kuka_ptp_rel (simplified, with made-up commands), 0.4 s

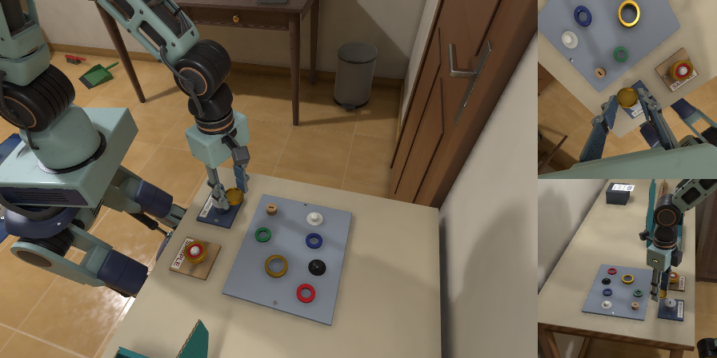R joints 6 16 -6 123 2 41 23, 409 -75 74, 0 0 -100, -59 -81 0, 44. Torso joints 293. Camera 563 -501 600, -11 66 -74, 99 9 -7

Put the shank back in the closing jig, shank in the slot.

PTP_REL {A1 -4.87, A2 -3.34, A3 -7.91, A4 4.32, A5 1.91, A6 -0.80, A7 35.90}
GRIP(39.2)
